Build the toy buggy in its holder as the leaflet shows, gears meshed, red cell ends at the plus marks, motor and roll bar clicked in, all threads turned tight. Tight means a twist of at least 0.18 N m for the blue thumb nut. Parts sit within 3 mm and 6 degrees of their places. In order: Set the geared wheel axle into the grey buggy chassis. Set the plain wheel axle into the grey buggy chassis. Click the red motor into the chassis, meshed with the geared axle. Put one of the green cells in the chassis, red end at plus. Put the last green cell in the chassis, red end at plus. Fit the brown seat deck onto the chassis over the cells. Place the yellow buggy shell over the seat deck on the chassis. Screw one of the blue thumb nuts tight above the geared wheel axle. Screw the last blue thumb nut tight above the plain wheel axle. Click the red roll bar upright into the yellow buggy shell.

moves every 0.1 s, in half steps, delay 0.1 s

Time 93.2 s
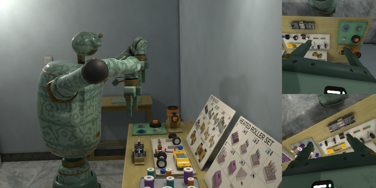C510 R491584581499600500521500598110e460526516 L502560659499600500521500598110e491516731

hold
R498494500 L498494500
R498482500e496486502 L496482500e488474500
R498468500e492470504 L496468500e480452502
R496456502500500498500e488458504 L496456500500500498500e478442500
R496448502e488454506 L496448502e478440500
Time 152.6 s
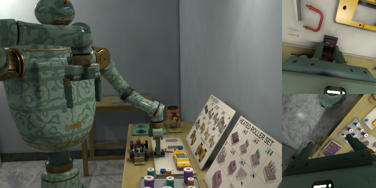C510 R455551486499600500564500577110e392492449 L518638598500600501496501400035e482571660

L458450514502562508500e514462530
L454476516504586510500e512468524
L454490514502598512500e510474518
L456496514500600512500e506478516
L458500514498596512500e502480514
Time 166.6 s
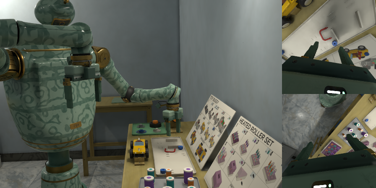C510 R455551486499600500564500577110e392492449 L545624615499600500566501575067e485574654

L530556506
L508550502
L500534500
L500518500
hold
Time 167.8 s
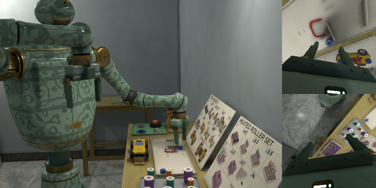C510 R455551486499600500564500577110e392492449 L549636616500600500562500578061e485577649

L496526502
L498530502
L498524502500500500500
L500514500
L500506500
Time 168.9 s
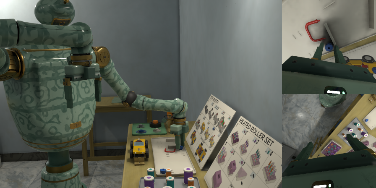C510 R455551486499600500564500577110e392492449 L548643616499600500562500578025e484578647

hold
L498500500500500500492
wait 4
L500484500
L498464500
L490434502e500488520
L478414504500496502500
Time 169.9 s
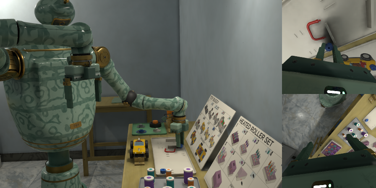C510 R455551486499600500564500577110e392492449 L548637616500600500562500578025e484577650

L448422508500470502500
L420442511500440502500
L406468511498422502500e442492552
L402490513498410504500e430500542
L402500513498404504500e424500533
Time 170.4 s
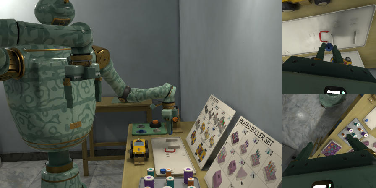C510 R455552486499600500564500577110e392492449 L530621619501600500520500598025e471574663

L404502513498404502500e418500527
L404502513498408502500e414502521
L406502513498412502500e410500515
L418502511498424502500e414498507
L430502510498442502500e426498502
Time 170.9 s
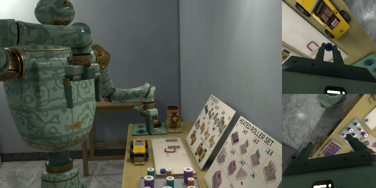C510 R455551486499600500564500577110e392492449 L505621623500600500438500579025e447574668

L450502508500462502500e446498498
L472500506500480500500
L488500502500492500500
hold
hold
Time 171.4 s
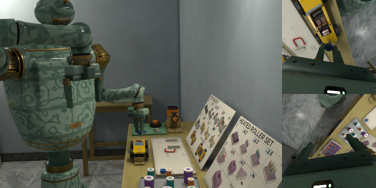C510 R455551486499600500564500577110e392492449 L495621624500600500420500560025e439573667

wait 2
L498500500
L494504498
L492506494
L494508494
L496508498
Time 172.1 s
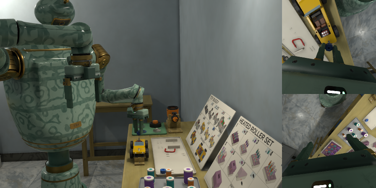C510 R455551486499600500564500577110e392492449 L494622623500600500420500561025e438574666

L498510500
L500510500502500500500
L500510500
L500510500
L500512500
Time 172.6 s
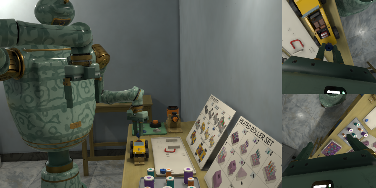C510 R455551486499600500564500577110e392492449 L494625623500600501421499561025e437575665

L500510500
L500510500
hold
hold
hold
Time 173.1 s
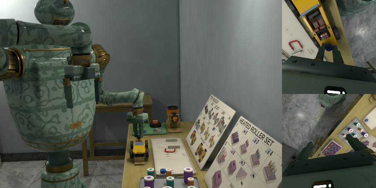C510 R455551486499600500564500577110e392492449 L494627623500600501421499561025e436576664

L500502500498528500500
L500502500500560500500e512486518
L498502500500586500500
L498502500500602500500
L498502500500608500500e528470532
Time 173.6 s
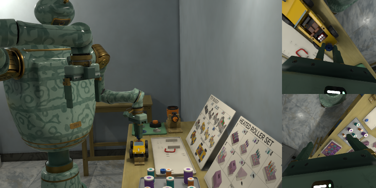C510 R455551486499600500564500577110e392492449 L494627623500600501459499591025e441571671

L498502498500610500500
L498502498502610498500
L496502500502610498500e530468526
L496502498502610500500
L496502498502610500500e538468518
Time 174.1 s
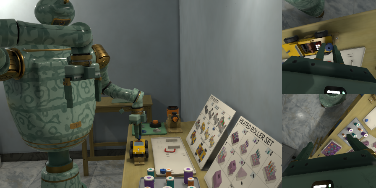C510 R455551486499600500564500577110e392492449 L494627623501600500557500582025e450562678

L498502498502610500500
L496502498502610500500e538468516
L496502498502610500500
L496502498502610500500
L496504498502610500500e540468508
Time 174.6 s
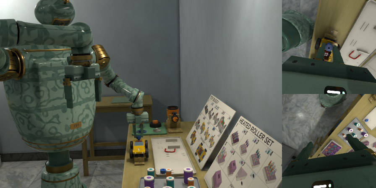C510 R455551486499600500564500577110e392492449 L494627623500600500600500492025e461552683

L494504496502610500500
L494504496500610500500
L494504498500610502500e540466502
L492504498500610502500
L492504498500608502500
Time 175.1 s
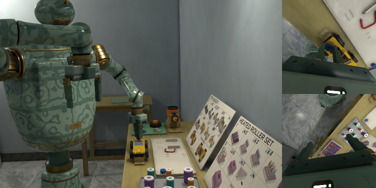C510 R455551486499600500564500577110e392492449 L495627623501600501543501410025e472542684

L492504498500608502500e538472494
L492504498500610502500e518488496
L492504498500610502500e500500500
L492504498500606502500e502498500
L494504500498592502500e498502498
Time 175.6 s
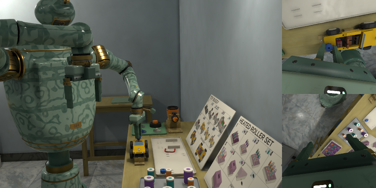C510 R455551486499600500564500577110e392492449 L495627623501600502445502416025e478538683

L494504498498574502500e500500500
L494504498498542502500
hold
hold
L500500500500500500500
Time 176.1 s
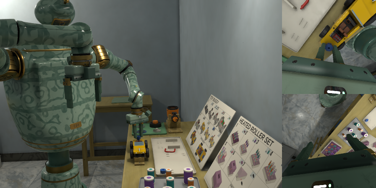C510 R455551486499600500564500577110e392492449 L494627623501600501414501448025e478537683

hold
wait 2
L496502500498486500510
L496502500498468502508
L498502500500434502500
L500500500500402500500e456538504
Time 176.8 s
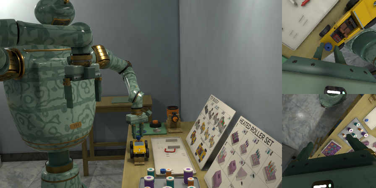C510 R455551486499600500564500577110e392492449 L494628623499600500425500434033e476539684

L500500500500388500500
L500500500500386500500e452544498
L502500500500386500500
L502498500498386500500e454538494
L500498500500386500500
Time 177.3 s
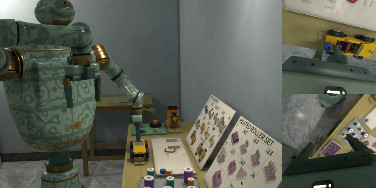C510 R455551486499600500564500577110e392492449 L494628623500600500521500402033e462551683

L498500500500386500500e456540486
L500500500500386500500
L502500500498386500500e460538482
L502500500498386500500e460538478
L500500500500386502500
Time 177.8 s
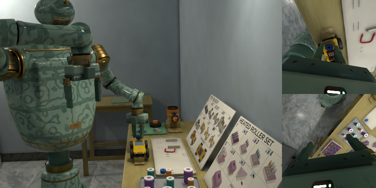C510 R455552486499600500564500577110e392492449 L494628623500600500597500474033e451561679

L500498502500388502500e464536474
L500500502498386500500
L500500500498386500500
L502498500500386500500e468536466
L502498500500386500500
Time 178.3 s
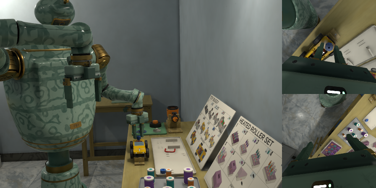C510 R455551486499600500564500577110e392492449 L494628623500600500568500573033e441570671

L500500500498386500500
L500500500498386500500e468534458
L500500502498386500500
L500500502498386500500e472532450
L502498500498390500500
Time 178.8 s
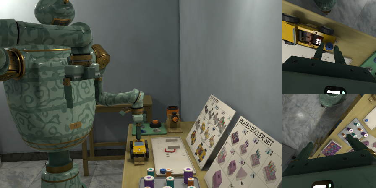C510 R455551486499600500564500577110e392492449 L494628623500600500467500594033e432579659

L500498500498406500500
L500500500500428500500
L500500500500458500500
hold
hold
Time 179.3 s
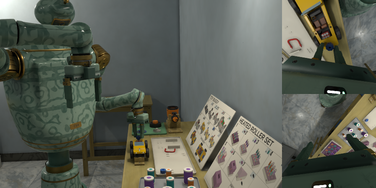C510 R455551486499600500564500577110e392492449 L494628623500600500416500554033e429583651

L500500500500504500485e500502496
L500500500500510500500
L500500500500532500500
L498500500502558500500
L498500500502584500492e520478540
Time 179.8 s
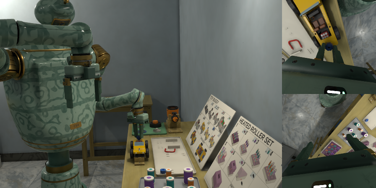C510 R455551486499600500564500577110e392492449 L494628623500600500426500568025e431582655

L498500500502600500500
L498500500502606500500
L498500500504608500500e530470542
L498500500504608500500
L498502500504608500500e532472536
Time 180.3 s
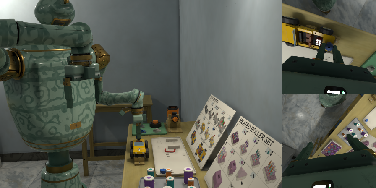C510 R455551486499600500564500577110e392492449 L494628623500600500513500599025e438573667

L498502500504608500500
L498500500504606500500e532470530
L498502500502606500500
L498502500502608498500e532470526
L498502500502608498500
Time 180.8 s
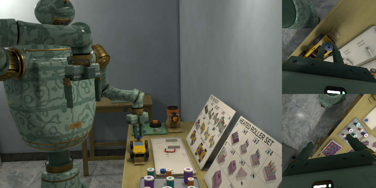C510 R455551486499600500564500577110e392492449 L494628623499600500592501540025e447565676

L500502500502608498500e534470520
L500502500502608498500
L500502500502608498500e536468516
L500502500502606498500
L500502500502606498500e536468514
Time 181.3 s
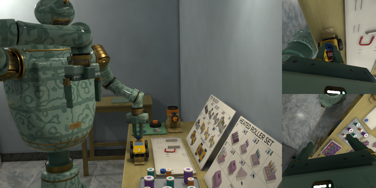C510 R455551486499600500564500577110e392492449 L494628623499600500582501442025e457555682

L498502500500608498500
L498502500500608498500e536468506
L498502498500608498500
L498502498500608500500e542466504
L498502498500608500500
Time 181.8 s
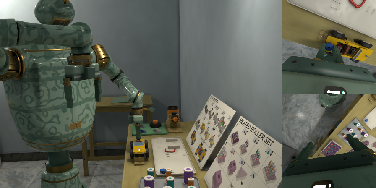C510 R455551486499600500564500577110e392492449 L494628623500600501493501400025e469545684

L498502498500604500500e542466498
L496502498500590500500
L496502498500572500500
L496502496500540502500
L496502496498512502500
